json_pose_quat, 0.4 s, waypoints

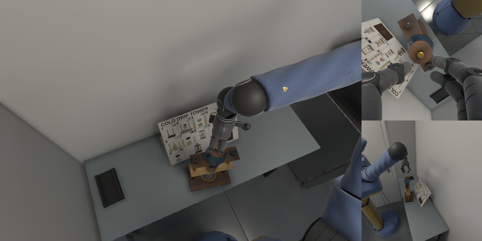R 524 -213 529, -4 2 -100, -61 79 4, 33, tips 0 -28 177, 15 27 178, -15 27 178. Base. Camera 322 87 1342, 39 -25 -89, -56 -83 -1
{"arm": {"position": [0.524, -0.213, 0.529], "rotation": [0.015, 0.320, -0.947, -0.017], "gripper": 0.033, "thumb": [0.000, -0.028, 0.177], "index": [0.015, 0.027, 0.178], "middle": [-0.015, 0.027, 0.178]}, "base": [0.000, 0.000, 0.000]}

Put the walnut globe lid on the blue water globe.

{"arm": {"position": [0.524, -0.213, 0.528], "rotation": [0.016, 0.320, -0.947, -0.016], "thumb": [0.000, -0.029, 0.176], "index": [0.015, 0.028, 0.178]}, "base": [0.000, 0.001, -0.001]}
